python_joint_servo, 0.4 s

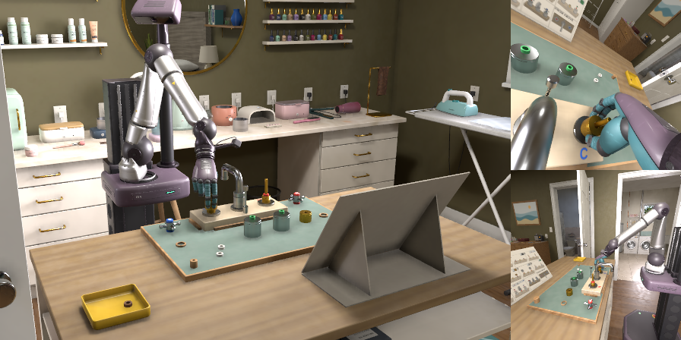R joints -61 15 -43 116 -31 29 69, 490 107 88, -1 0 -100, 92 -38 -1, 29, tips 15 24 124, 24 68 125, 6 67 125, -10 43 56, -22 41 51. Torso joints 573. Base. Camera 2002 -532 674, -85 45 -28, 46 89 1
arm.servo_j([-1.060, 0.269, -0.744, 2.027, -0.544, 0.501, 1.196])
arm.gripper.move(0.029)
arm.move_thumb(0.015, 0.024, 0.124)
arm.move_index(0.024, 0.068, 0.125)
arm.move_middle(0.006, 0.067, 0.125)
arm.move_ring(-0.010, 0.043, 0.056)
arm.move_little(-0.022, 0.041, 0.051)
torso.move(0.573)
base.move(0.000, 0.000, 0.000)

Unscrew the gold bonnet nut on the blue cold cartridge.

arm.servo_j([-0.458, 0.158, -0.245, 2.093, -0.031, 0.249, 0.103])
arm.gripper.move(0.014)
arm.move_thumb(0.018, 0.058, 0.111)
arm.move_index(0.021, 0.050, 0.119)
arm.move_middle(0.005, 0.052, 0.119)
arm.move_little(-0.021, 0.041, 0.051)
